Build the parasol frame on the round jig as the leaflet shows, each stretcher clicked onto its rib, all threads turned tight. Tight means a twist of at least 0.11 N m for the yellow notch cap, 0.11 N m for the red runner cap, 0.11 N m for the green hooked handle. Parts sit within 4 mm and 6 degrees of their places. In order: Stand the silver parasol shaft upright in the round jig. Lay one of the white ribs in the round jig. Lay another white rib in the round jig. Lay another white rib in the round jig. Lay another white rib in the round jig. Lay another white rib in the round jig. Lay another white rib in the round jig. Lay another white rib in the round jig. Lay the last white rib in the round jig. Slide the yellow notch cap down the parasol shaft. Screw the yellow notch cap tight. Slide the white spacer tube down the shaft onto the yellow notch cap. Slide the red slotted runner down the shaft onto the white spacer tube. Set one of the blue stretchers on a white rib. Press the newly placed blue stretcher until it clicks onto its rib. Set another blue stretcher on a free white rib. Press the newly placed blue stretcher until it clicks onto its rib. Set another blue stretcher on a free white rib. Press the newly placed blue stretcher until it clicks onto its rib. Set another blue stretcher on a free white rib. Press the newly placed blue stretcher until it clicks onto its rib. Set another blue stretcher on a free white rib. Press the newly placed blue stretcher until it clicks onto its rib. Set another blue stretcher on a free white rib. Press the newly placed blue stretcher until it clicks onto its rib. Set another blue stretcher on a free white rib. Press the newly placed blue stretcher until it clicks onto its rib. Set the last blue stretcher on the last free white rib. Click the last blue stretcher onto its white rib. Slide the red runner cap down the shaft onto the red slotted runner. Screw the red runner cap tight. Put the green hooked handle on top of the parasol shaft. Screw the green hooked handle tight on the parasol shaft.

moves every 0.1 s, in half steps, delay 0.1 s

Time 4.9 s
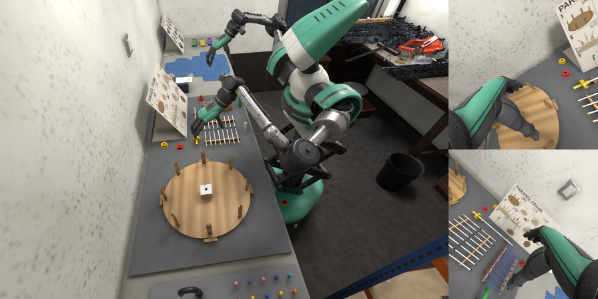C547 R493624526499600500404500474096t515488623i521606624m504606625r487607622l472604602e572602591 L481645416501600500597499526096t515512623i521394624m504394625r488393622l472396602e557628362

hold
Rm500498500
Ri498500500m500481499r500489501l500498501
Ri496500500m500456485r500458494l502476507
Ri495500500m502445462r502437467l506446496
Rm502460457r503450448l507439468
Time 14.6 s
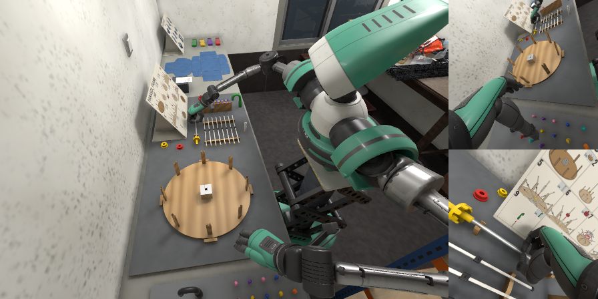C547 R453700494492600499401492487000t518537605i519554608m506544571r490540563l479539557e557623517 L523651298500600500568500427096t515512623i521394624m504394625r488393622l472396602e620597272

R502472499m500500497r500500497l500500498
R502450489501498502500t502516490m500500497r500500497l500500498
R502432471503496501500
R506416448513488499500m500500497r500501497l500501498
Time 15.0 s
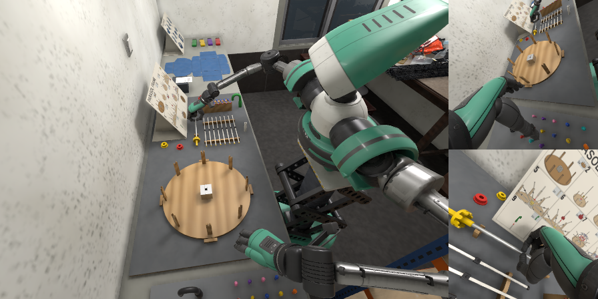C547 R453695493492600500401492486000t518537605i519554608m506544567r490540560l479540554e558621518 L523651298500600500568500427096t515512623i521394624m504394625r488393622l472396602e620597272

R509408424522478500500
R515410406533468502500
R519418394540462504500m500501498r499501499l500501498e470494488
R521424387543458507500
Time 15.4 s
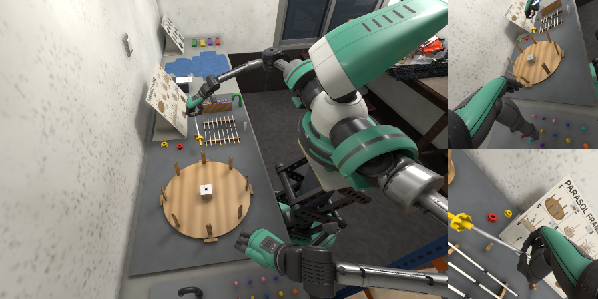C547 R455676479490599514405494471000t518537605i519554608m506544565r491541557l479541552e558619518 L523651297500600500568500427096t515512623i521394624m504394625r488393622l472396602e620597272

R523430386543456511500
R526440383542454516500r500502499
R527444380540454521500
R529448380535452525500e449504468
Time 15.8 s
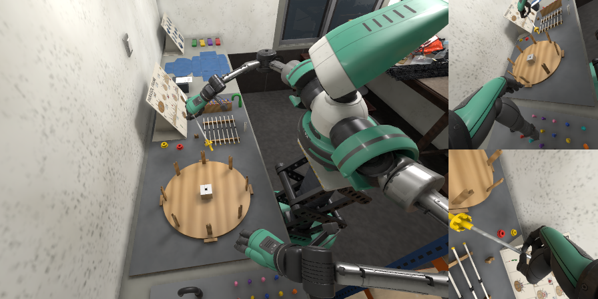C547 R459661456473588539419501441000t518537605i519554608m506545563r490542556l478542551e549619514 L523651297500600500568500427096t515512623i521394624m504394625r488393622l472396602e620597272

R529452380533452530500e451502467
R531460379529454536500e452506465
R531464379523454538500
R531468381520452542500
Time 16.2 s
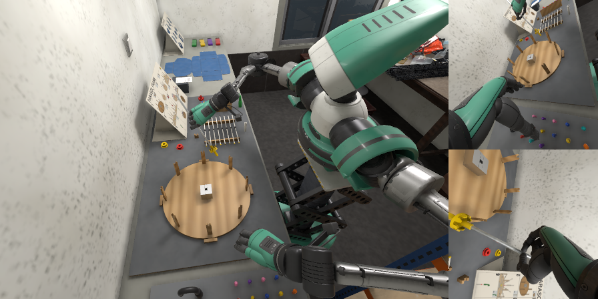C547 R464650430441567545443504418000t518537605i519554608m506545563r490543556l478542550e538620507 L523651297500600500568500427096t515512623i521394624m504394625r488393622l472396602e620597272

R531472381515452544500
R531478381511454545500
R529482380507454547500e469526458
R527492380503454548500e473530457
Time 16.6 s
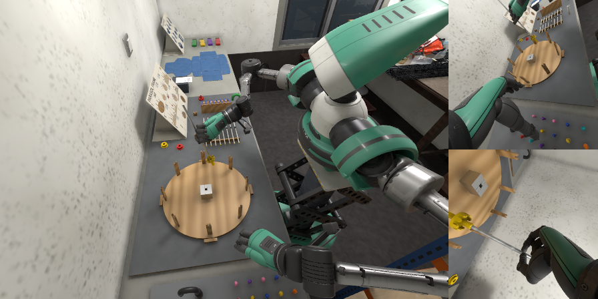C547 R469643404411538526472502404000t518537605i519554608m506545563r490543556l478542550e530625498 L523651297500600500568500427096t515512623i521394624m504394625r488393622l472396602e620597272

R526500385501454547500e479538457
R523510403500460539500e486538463
R515512428498470529500e491532471
R506510461498484516500e496520484
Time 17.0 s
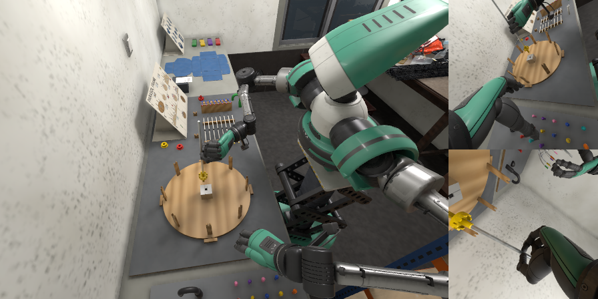C547 R474641379400507497503501400000t518537605i519554608m506545563r490543556l478542550e525632489 L523651297500600500568500427096t515512623i521394624m504394625r488393622l472396602e620597272

R501504487
hold
R499500503500498500500
hold
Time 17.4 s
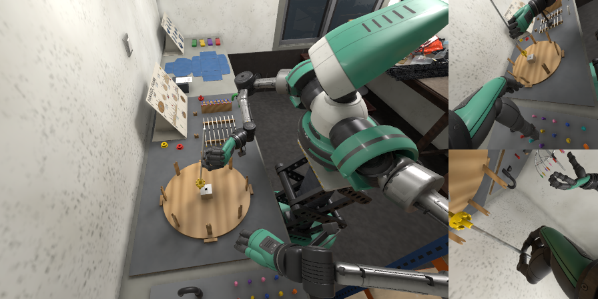C547 R475642373401499490510500401000t518537605i519554608m506545563r490543556l478542550e524635486 L523651297500600500568500427096t515512623i521394624m504394625r488393622l472396602e620597272

hold
R500500500500502496500
R500500500500504489500
R497498499499504485500
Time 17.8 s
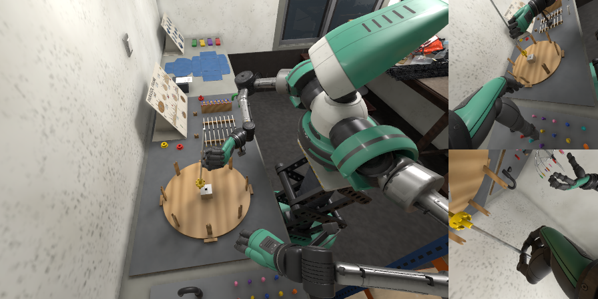C547 R475642373401501489511500401000t518537605i519554608m506545563r490543556l478542550e524635487 L523651297500600500568500427096t515512623i521394624m504394625r488393622l472396602e620597272

R497500499501504485500
R498500501501504487500t503516491i504483487
R500500500500504489500
R500498500500502494500
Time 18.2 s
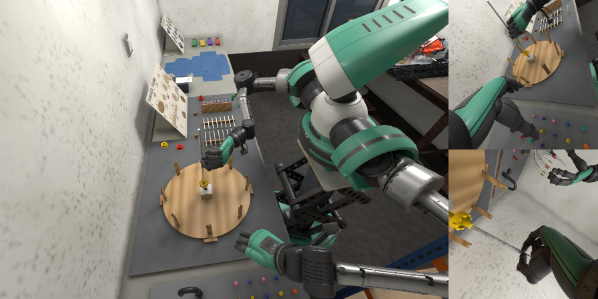C547 R475643373401511492508499400000t518537605i519554608m506545563r490543556l478542550e523633485 L523651297500600500568500427096t515512623i521394624m504394625r488393622l472396602e620597272

hold
R499500503499500498500
hold
R500500500
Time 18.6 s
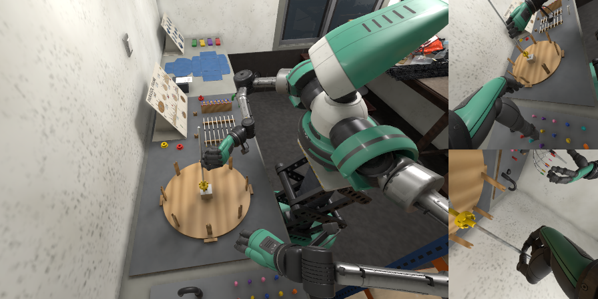C547 R475643373401514493507499400000t518537606i519554608m506545563r490543556l478542550e522632485 L523651297500600500568500427096t515512623i521394624m504394625r488393622l472396602e620597272

hold
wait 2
R500498500502500499500
R502498499506502498500
R502498499507502497500
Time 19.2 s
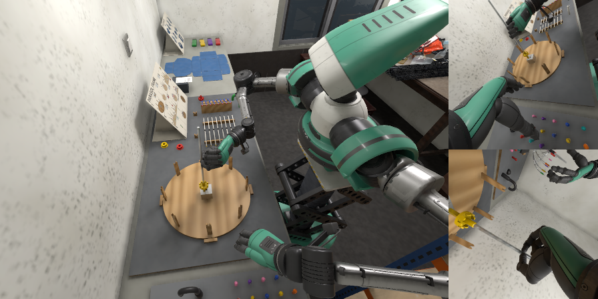C547 R474643373401515493507499400000t518537606i519554608m506545563r490543556l478542550e522632485 L523651297500600500568500427096t515512623i521394624m504394625r488393622l472396602e620597272

R502498499507502497500
R500498500506502498500
R500498500504502499500
hold
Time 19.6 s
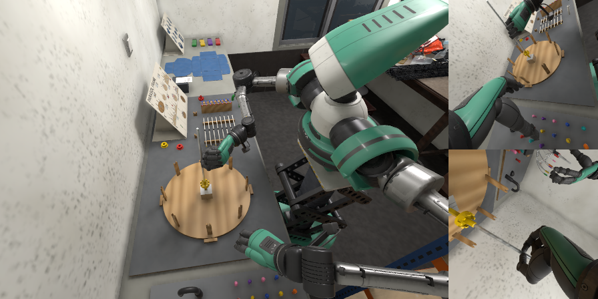C547 R475643373402517496505504400000t518537606i519554608m506545563r490543556l478542550e521630484 L523651297500600500568500427096t515512623i521394624m504394625r488393622l472396602e620597272

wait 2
R500500500
hold
R502502499502498499500
R502504499
R500506500
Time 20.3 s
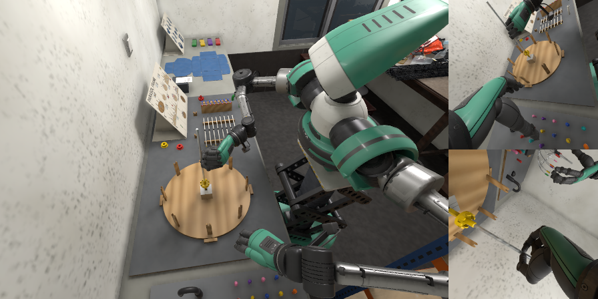C547 R475643373402517496505505400000t518537606i519554608m506545563r490543556l478542550e521630483 L523651297500600500568500427096t515512623i521394624m504394625r488393622l472396602e620597272

R500508500499500498500
R500508500
R500506500
hold
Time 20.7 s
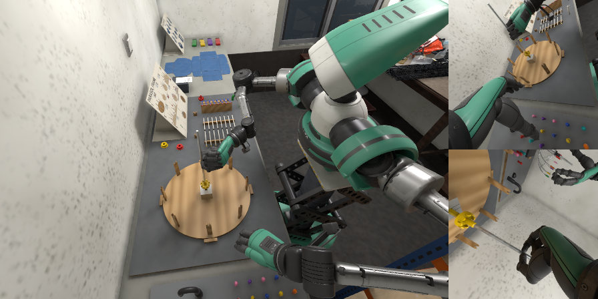C547 R475645373402518495506505400000t518537606i519554608m506545563r490543556l478542550e521630484 L523651297500600500568500427096t515512623i521394624m504394625r488393622l472396602e620597272

hold
hold
R501506502
R501514502
R501520502
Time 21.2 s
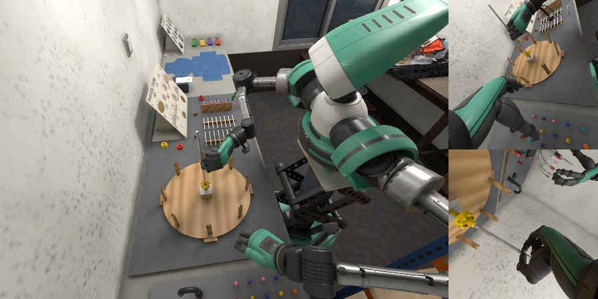C547 R475646373402518495506505400000t518537606i519554608m506545563r490543556l478542550e521631484 L523651297500600500568500427096t515512623i521394624m504394625r488393622l472396602e620597272

R502522499t502516492i504482486
R502522499
R500522500501502502500
R501516502e501504497
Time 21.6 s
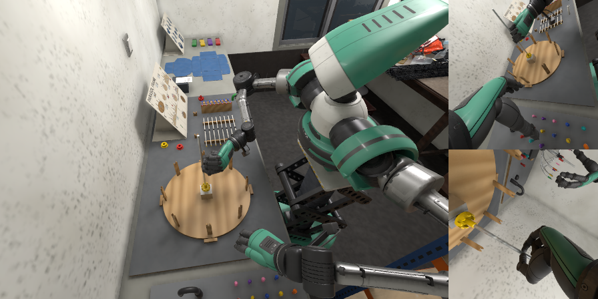C547 R475650373402518495506505400000t518537606i519554608m506545563r490543556l478542550e522634484 L523651297500600500568500427096t515512623i521394624m504394625r488393622l472396602e620597272

R501510502500500500500
hold
hold
R500502500 L500500500
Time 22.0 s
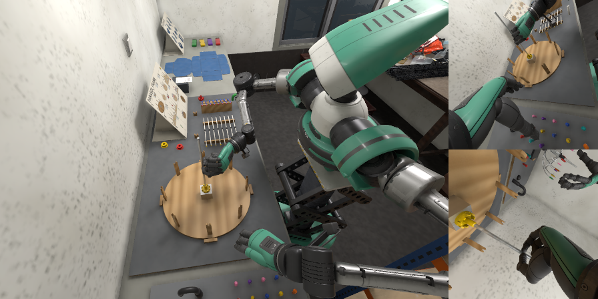C547 R475652373402517496505505400000t518537606i519554608m506545563r490543556l478542550e522634483 L523651297500600500568500427096t515512623i521394624m504394625r488393622l472396602e620597272

hold
Rt502513492i504484488
Rt502509498i502487495
Rt503495513i498506513m500500502r500499501l500500501
Rt499472519i495535518m500499507r500497503l501498502
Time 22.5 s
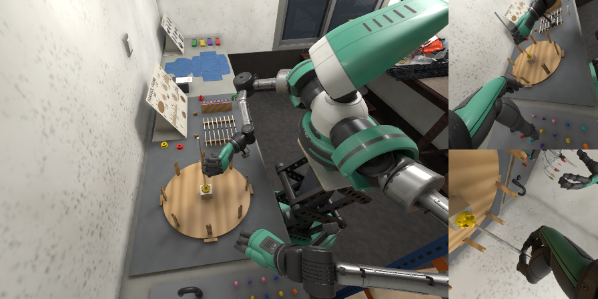C547 R475652373402517496505505400000t518536608i519553610m506545563r490543556l478542550e522634483 L523651297500600500568500427096t515512623i521394624m504394625r488393622l472396602e620597272

Rt492456514i495549512m500499509r500499505l501498505
Rt498460504i499540501r500499506l501497506
R500500500t499479499i501519497m500500505r500499504l500499506
Rt501490498i501507498r500500502
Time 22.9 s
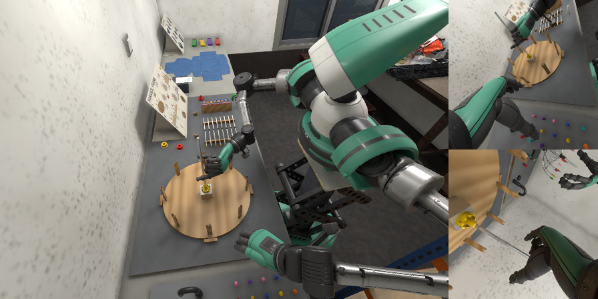C547 R475653373402518496505505400063t515494624i514601625m506543572r490541562l479539556e522634483 L523651297500600500568500427096t515512623i521394624m504394625r488393622l472396602e620597272

Rr500500502l500500502
Rr500500502l500500501
R506498500t500509501i500496501r500499503
R520496501t500513502i500492501
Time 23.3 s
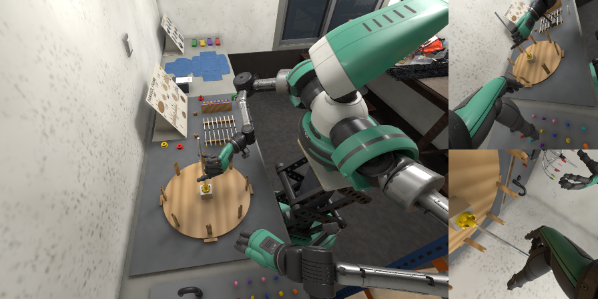C547 R475653373402518496505505400070t515488623i515602625m506543574r490541564l478539559e522634483 L523651297500600500568500427096t515512623i521394624m504394625r488393622l472396602e620597272

R534494506499502498500t500515501i500489500
R544492515500506494500t500512500
R546494531502516482500t500510500
R538502554505528468500t500511500i500495499
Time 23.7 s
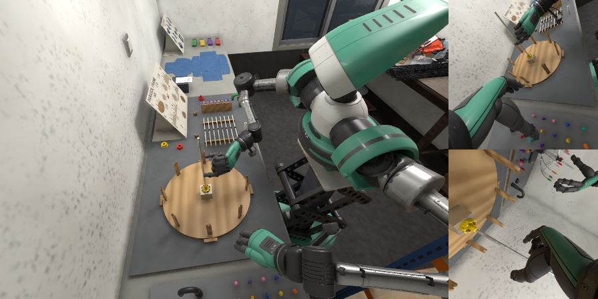C547 R482652376402521499502505400046t515506625i515589626m506543574r490540566l478539559e523635484 L523651297500600500568500427096t515512623i521394624m504394625r488393622l472396602e620597272

R524510572505536457500t500511500i500489500e501482513
R510514582505540451500t500510500i500488500
R500516584503542447500t500509500i500488500
R495516581503542445500t500508500i500488500
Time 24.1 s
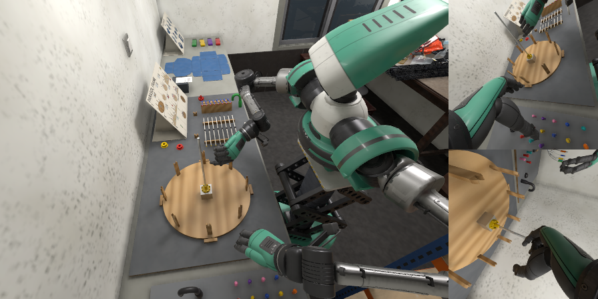C547 R488656392416550523479511403028t515518625i515578625m506543574r490540566l478539559e524632487 L523651297500600500568500427096t515512623i521394624m504394625r488393622l472396602e620597272

R491516583500542444500t500509500i500488500
R489518583496544446500t500510500i500488500
R489520583491544450500t500504499i500496499
R489520588487546454500t501514496i502486496m500500498r500501498l501500499e534484545
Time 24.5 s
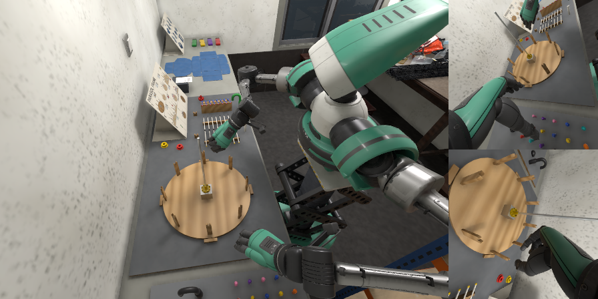C547 R487661410453577542457522412010t515529625i515564626m506543574r490540566l478539559e527630493 L523651297500600500568500427096t515512623i521394624m504394625r488393622l472396602e620597272

R489522594482548458500t500503500i500497500m499500500r500501500l501500500
R490524602477550462500t501506499i501494499m500500499r500500499
R493528610471552470500t500495502i499505502m500500501r500500501l500500501
R493530616467554481500t500502500i500498500
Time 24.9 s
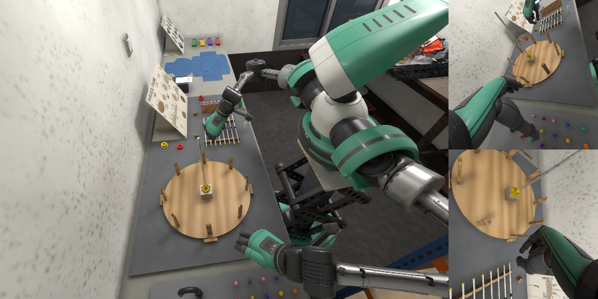C547 R487666431493592538436525428000t515536623i516557624m506543573r490540565l479539559e537627505 L523651297500600500568500427096t515512623i521394624m504394625r488393622l472396602e620597272

R497532625464554490500t499497501i499503501r500500501
R501534637461556500500
R508536643462556506500
R516536642460556507500t500499500e633414524
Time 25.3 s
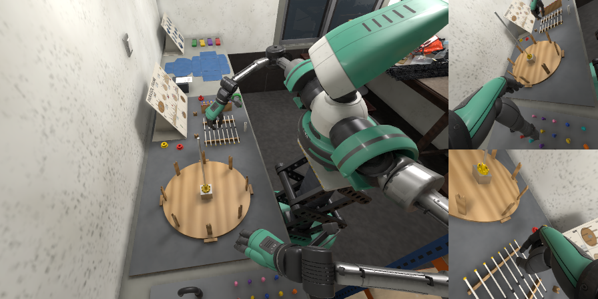C547 R487674457508599510412512454003t515533624i516560625m506543574r490540566l479539560e562617520 L523651298500600500568500427096t515512623i521394624m504394625r488393622l472396602e620597272

R523530628462550506500e609432505
R524522602468540506500
R519514566480526503500
R510508531490512502500
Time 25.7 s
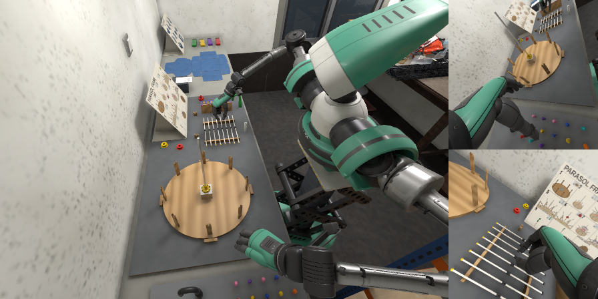C547 R492680480503598483401500483004t515533624i516560625m506544574r490540566l479539560e586602522 L523651297500600500568500427096t515512623i521394624m504394625r488393622l472396602e620597272

hold
hold
R499498498
R500504500 L500504500
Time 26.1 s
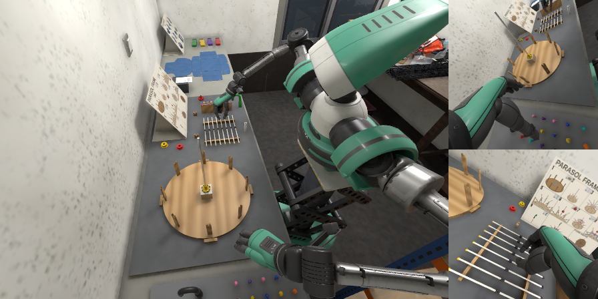C547 R492681482502598480401499486004t515533624i516560625m506544574r490540566l479539560e588600522 L523651297500600500568500427096t515512623i521394624m504394625r488393622l472396602e620597272

R500520500501500497500e488496496 L500518500e498516501
R500538500e479500491 L497538499e496534501
R499550498e479508489 L497550499e497544503
R497546499e482512487 L497548499e497540503
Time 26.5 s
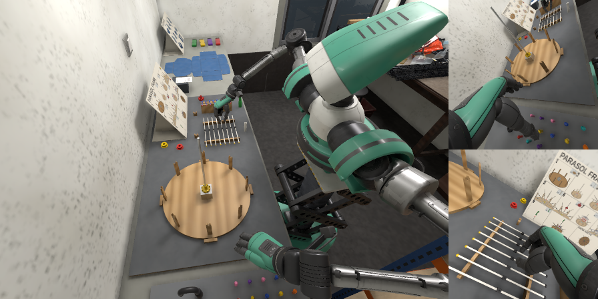C547 R493687482504598480401501486004t515533624i516560625m506544574r490540566l479539560e586600521 L523657297500600500568500427096t515512623i521394624m504394625r488393622l472396602e620601272

R500540500e487512488 L500540500e500538504
R502524499e497512486 L503524501e503538507
R502504499499500503500e504504488 L504506500e504524505
R500496500 L502496499
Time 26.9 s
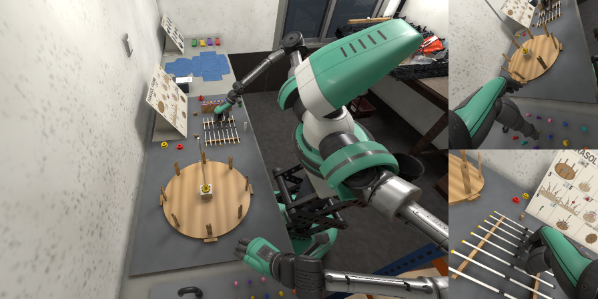C547 R493694482503598480401501486004t515533624i516560625m506544574r490540566l479539560e583603518 L523665297500600500568500427096t515512623i521394624m504394625r488393622l472396602e620609273

hold
hold
hold
R499508498
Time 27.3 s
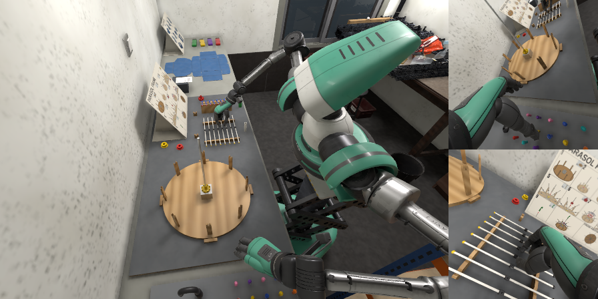C547 R493693482502598480401499486004t515533624i516560625m506544574r490540566l479539560e583602518 L523664297500600500568500427096t515512623i521394624m504394625r488393622l472396602e620610273

R500516496
R502522495
R502522495
R500518496
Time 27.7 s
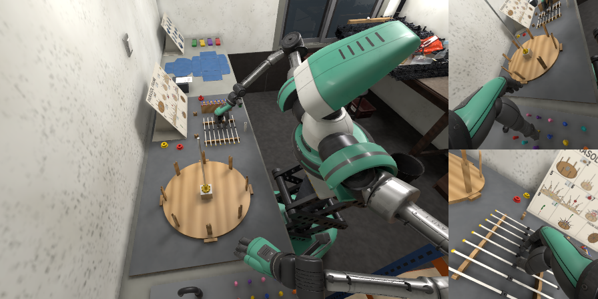C547 R493697481502598480401500486004t515533624i516560625m506544574r490540566l479539560e582603518 L523664297500600500568500427096t515512623i521394624m504394625r488393622l472396602e620610273

R501514497t500503500i500498500
R502510499t500504500i500496500
hold
Rt500499500i500501500
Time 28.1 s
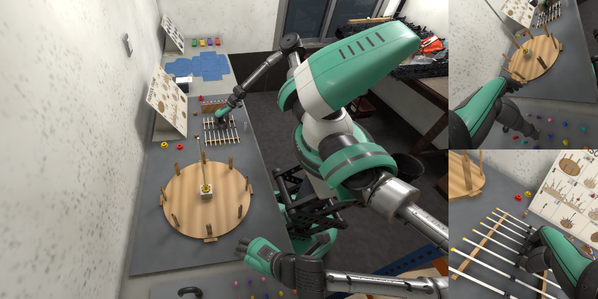C547 R493699481502598480401499486000t515536624i516557625m506543574r490540566l479539560e580604518 L523664297500600500568500427096t515512623i521394624m504394625r488393622l472396602e620610273

Rt501503499i501496498m500500499r500500499l500500499
R500500500t500507497i501493497m500500497r500500497l500500497
R500498500l501500497
R499486498m500500497r500500497
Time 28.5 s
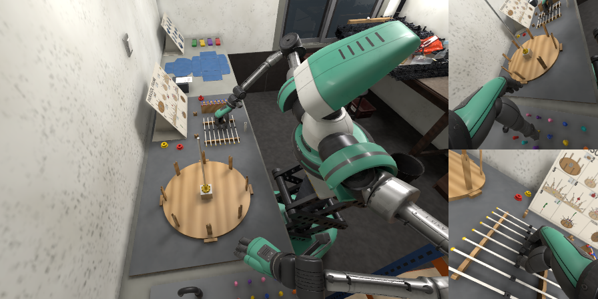C547 R493700481503598480401500486000t515537624i516556625m506544572r490540564l479539558e580604518 L523664297500600500568500427096t515512623i521394624m504394625r488393622l472396602e620610273

R497470493500498500500m500500497r500500497l501501497
R489448472498490501500t501506499m500500497
R481432450497482503500m500500497r500500497l500500498
R468428427491476505500m500500497r500500497l500500498
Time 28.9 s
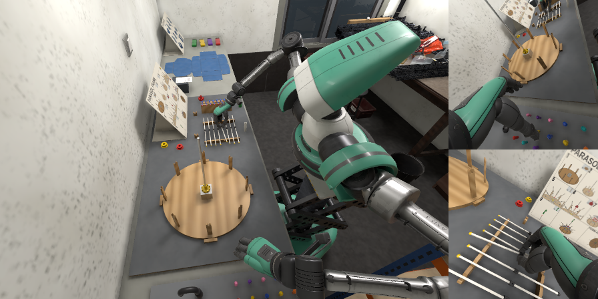C547 R491692477503598479402499481000t515537624i516556625m506544569r490540561l479540555e582603518 L523664297500600500568500427096t515512623i521394624m504394625r488393622l472396602e620610273

R456432408486472508500
R449444395483468506500i501493498m500500497r500501497l500501498
R445454390483468506500
R442464387487470505500t501507498m500500497
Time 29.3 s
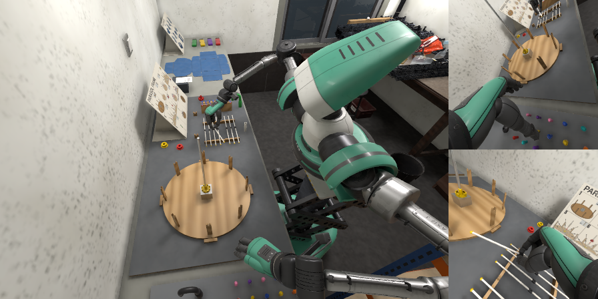C547 R482678456504596471408492461000t515537624i516556625m506544566r491541558l479540552e576612521 L523664297500600500568500427096t515512623i521394624m504394625r488393622l472396602e620610273

R439470386493470505500m500501498r499501499l500501499
R438476383504472505500e376626456
R438482378516472507500e365608428
R439488375525472510500r500502499
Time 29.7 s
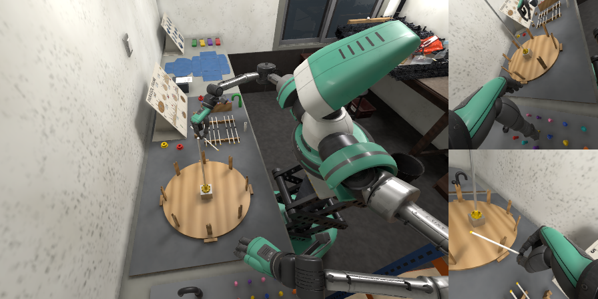C547 R469672432507595471419489442000t515537624i516556625m506545563r490542556l478541551e553637517 L523664297500600500568500427096t515512623i521394624m504394625r488393622l472396602e620610273

R439498375530474512500
R439506375529476515500
R444516382527478513500
R455524404520484512500
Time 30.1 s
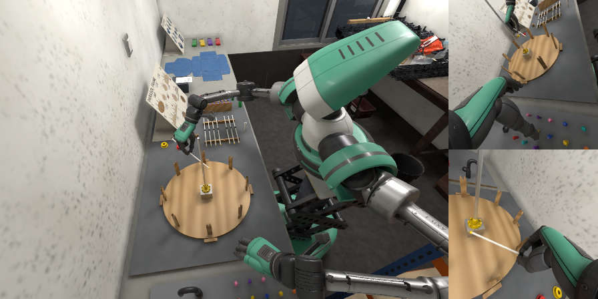C547 R456672407504600492432497427000t515537624i516556625m506545563r490543556l478542551e525649494 L523664297500600500568500427096t515512623i521394624m504394625r488393622l472396602e620610273

R465526430512492508500
R479518463504496505500
hold
R500502500
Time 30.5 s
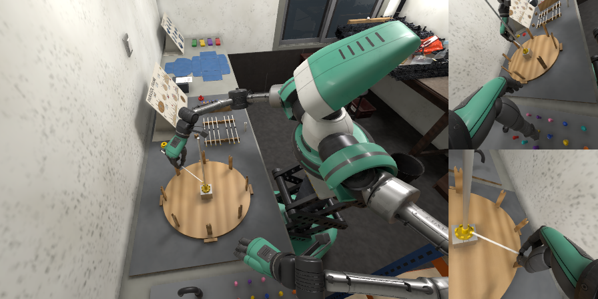C547 R449676395500600500437500422000t515537624i516556625m506545563r490543556l478542551e515650477 L523664297500600500568500427096t515512623i521394624m504394625r488393622l472396602e620610273

hold
hold
hold
R502504499500502500500
R504508499
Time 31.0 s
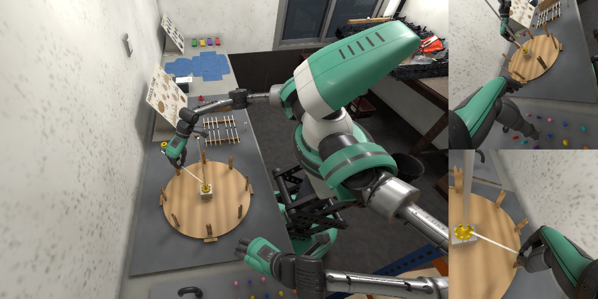C547 R449676395499600500437500422000t515537624i516556625m506545563r490543556l478542551e515650477 L523664297500600500568500427096t515512623i521394624m504394625r488393622l472396602e620610273

R506512498501504502500
R506514498
R506516498
R503514497
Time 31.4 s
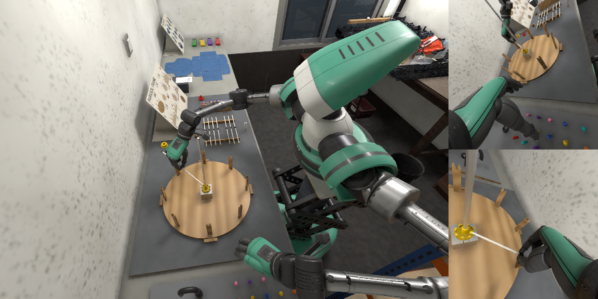C547 R450679395499600500435499424000t515537624i516556625m506545563r490543556l478542551e516651478 L523664297500600500568500427096t515512623i521394624m504394625r488393622l472396602e620610273

R501512497e499498503
R500510500500502500500t501505498i501495498
Rt500502500i500498500
Rt500499500i500501500
